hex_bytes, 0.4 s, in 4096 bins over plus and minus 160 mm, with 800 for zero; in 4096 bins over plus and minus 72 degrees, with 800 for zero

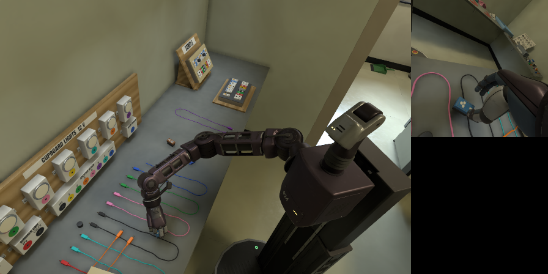R -77 957 465, 0 100 0, 41 0 -91, 36, tips 12 15 104, 20 63 105, 5 64 105, -8 34 55, -18 33 50. Base. Camera 1026, 7 70 71, 99 -10 0

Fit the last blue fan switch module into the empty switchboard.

81A7CC9767FC8037678E8800800800800800800800800800800800800800800800800800800
